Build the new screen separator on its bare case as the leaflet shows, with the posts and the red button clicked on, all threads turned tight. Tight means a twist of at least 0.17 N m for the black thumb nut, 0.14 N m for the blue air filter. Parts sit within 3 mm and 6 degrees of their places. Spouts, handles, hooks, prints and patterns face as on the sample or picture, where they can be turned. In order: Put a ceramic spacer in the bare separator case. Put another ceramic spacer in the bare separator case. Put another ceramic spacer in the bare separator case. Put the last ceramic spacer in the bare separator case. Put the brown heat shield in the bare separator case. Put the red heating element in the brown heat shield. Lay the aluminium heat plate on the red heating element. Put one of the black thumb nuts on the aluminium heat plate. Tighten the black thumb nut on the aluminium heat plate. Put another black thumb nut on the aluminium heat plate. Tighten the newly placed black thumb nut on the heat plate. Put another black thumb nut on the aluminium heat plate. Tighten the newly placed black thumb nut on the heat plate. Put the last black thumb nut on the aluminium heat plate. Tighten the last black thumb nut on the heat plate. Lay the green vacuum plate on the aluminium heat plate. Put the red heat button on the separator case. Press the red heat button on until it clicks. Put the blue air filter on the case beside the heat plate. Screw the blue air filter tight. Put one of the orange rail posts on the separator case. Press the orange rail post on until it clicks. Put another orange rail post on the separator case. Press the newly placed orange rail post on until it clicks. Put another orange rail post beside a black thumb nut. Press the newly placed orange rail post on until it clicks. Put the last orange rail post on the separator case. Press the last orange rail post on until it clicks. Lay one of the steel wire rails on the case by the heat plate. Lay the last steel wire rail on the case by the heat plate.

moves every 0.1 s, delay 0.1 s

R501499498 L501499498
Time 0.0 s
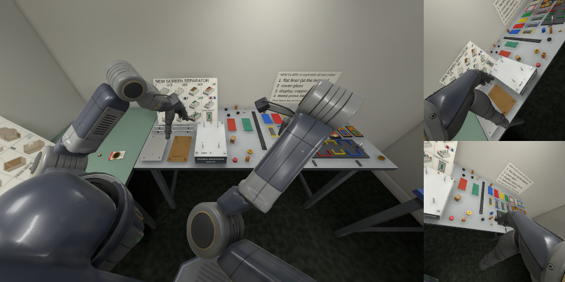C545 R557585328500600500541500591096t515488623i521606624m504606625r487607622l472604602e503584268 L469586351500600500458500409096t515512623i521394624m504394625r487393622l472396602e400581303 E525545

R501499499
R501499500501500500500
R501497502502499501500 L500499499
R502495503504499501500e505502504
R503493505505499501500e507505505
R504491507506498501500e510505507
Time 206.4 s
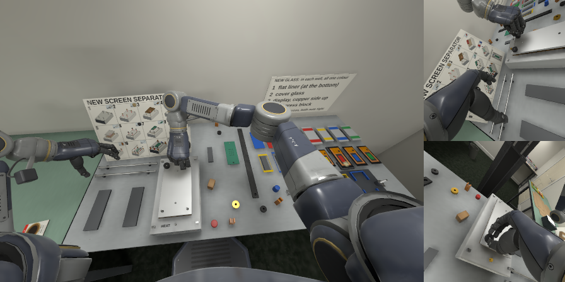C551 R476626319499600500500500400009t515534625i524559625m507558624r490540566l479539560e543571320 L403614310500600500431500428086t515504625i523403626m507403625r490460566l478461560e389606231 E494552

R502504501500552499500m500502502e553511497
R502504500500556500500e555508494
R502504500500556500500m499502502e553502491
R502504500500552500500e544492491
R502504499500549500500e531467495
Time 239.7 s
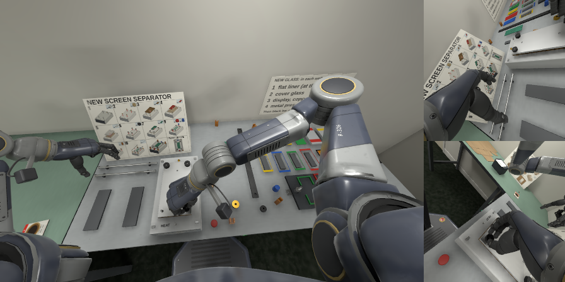C551 R480626278500600500405500469009t515534625i524559625m506556624r490540566l478539560e572554319 L403614310500600500431500428086t515504625i523403626m507403625r490460566l478461560e388606231 E494552

R503506499499532499500m501509505e501543500
R503506499499537499500m501509505e487542500
R502506498499543499500m501509505e471541502
R502506499499545500500t500499501m501510505e458537501
R502506499499542500500e452532499
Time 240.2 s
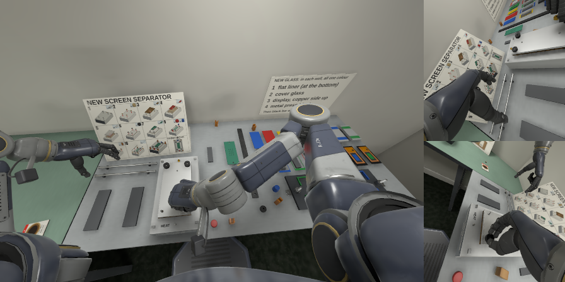C551 R480626277500600501406500535008t515535624i524559625m506557624r490540566l478539560e567572319 L403614310500600500431500428086t515504625i523403626m507403625r490460566l478461560e388606231 E494552

R502503498499532500500e459522498
R502498498499516499500m500511505
R502495499m500510505
hold
Rm500496498
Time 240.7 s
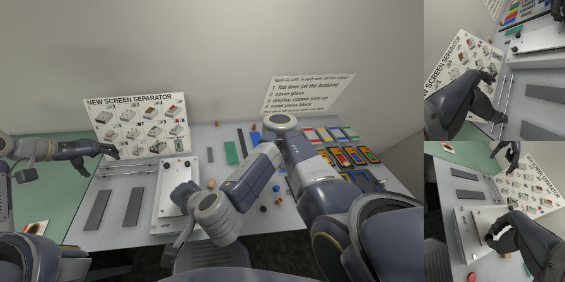C551 R481624277500600501425500566014t515534625i524559625m507567630r490540566l478539560e551581319 L403614310500600500431500428086t515504625i523403626m507403625r490460566l478461560e389606231 E494552

Rm500492496
Rm500493496
R500499499499494500500m500496498
R500500499499480500500
R502500500500467501500e548481500
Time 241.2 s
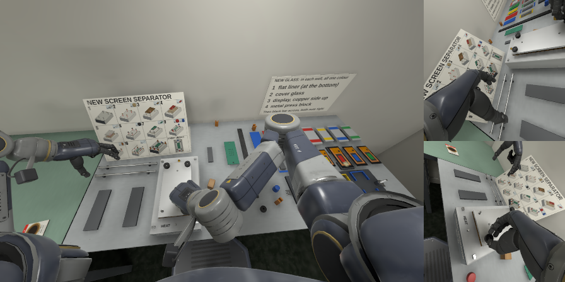C551 R480624277501600499420501560010t515534625i524559625m507560626r490540566l478539560e553580319 L403614310500600500431500428086t515504625i523403626m507403625r490460566l478461560e389606231 E494552

R503500500500458501500
R502500499500455500500e542466497
R501499499500459501500e527459498
R500498500499464501500
R500499501499465501500
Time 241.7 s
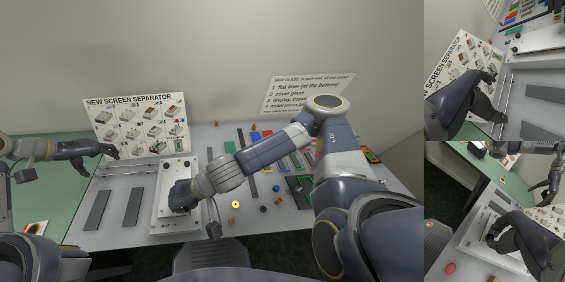C551 R481624277501600500401501490010t515534625i524559625m507559625r490540566l478539560e573564318 L403614310500600500431500428086t515504625i523403626m507403625r490460566l478461560e388606231 E494552

R500499501500465501500
R500499500500465501500e497526501
R500499498499464501500e490543500
R501500498500458500500
R501501499501451500500
